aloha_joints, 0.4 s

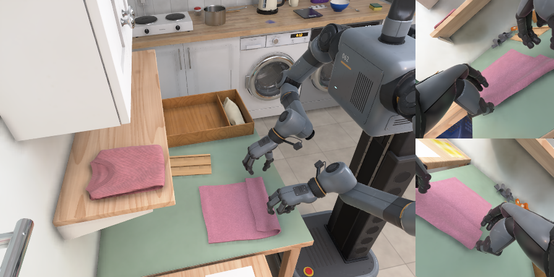R joints 17 36 -70 125 -11 -84 80, 404 -19 895, 5 4 -100, 100 0 5, 36, tips 16 20 123, 26 73 125, 6 73 125, -13 40 67. L joints 35 76 -101 133 -34 -65 118, 385 164 886, 27 -5 -96, -96 5 -28, 40, tips 17 -19 123, 26 -75 125, 6 -76 125, -13 -40 67. Torso joints 739. Base. Camera 686 715 1699, -10 -76 -64, -98 17 -5
[0.603, 1.333, -1.761, 2.317, -0.594, -1.127, 2.060, 0.41, 0.017, -0.019, 0.123, 0.026, -0.075, 0.125, 0.006, -0.076, 0.125, -0.013, -0.040, 0.067, 0.290, 0.628, -1.218, 2.177, -0.199, -1.471, 1.399, 0.38, 0.016, 0.020, 0.123, 0.026, 0.073, 0.125, 0.006, 0.073, 0.125, -0.013, 0.040, 0.067, 0.739, 0.000, 0.000, 0.000]

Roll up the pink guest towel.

[0.629, 1.335, -1.753, 2.332, -0.496, -1.109, 2.010, 0.41, 0.017, -0.019, 0.123, 0.026, -0.074, 0.124, 0.006, -0.075, 0.125, -0.013, -0.041, 0.067, 0.274, 0.580, -1.326, 2.107, -0.421, -1.461, 1.477, 0.39, 0.016, 0.020, 0.123, 0.026, 0.074, 0.125, 0.006, 0.074, 0.125, -0.013, 0.040, 0.067, 0.739, 0.000, 0.000, 0.000]
